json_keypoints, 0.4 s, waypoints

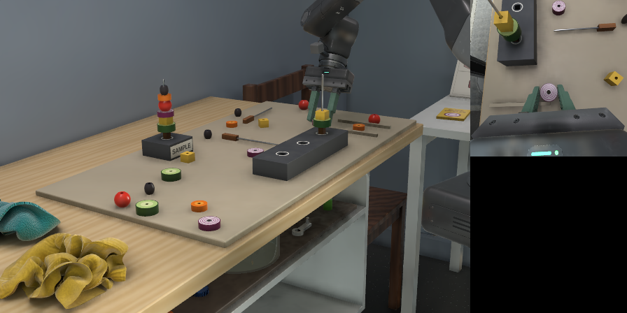R 585 -30 47, -17 47 -87, 94 34 0, 35. Base. Camera -524 1080 461, 75 -58 -31, -62 -79 -3
{"arm": {"points": [606.0, -86.2, 151.3, 559.3, -39.4, 47.3, 611.4, -20.6, 47.2]}, "base": [0.0, 0.0, 0.000]}

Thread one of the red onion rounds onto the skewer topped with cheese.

{"arm": {"points": [577.9, -60.8, 234.2, 532.0, -13.8, 130.2, 582.9, 4.6, 130.1]}, "base": [-0.1, 0.2, 0.000]}
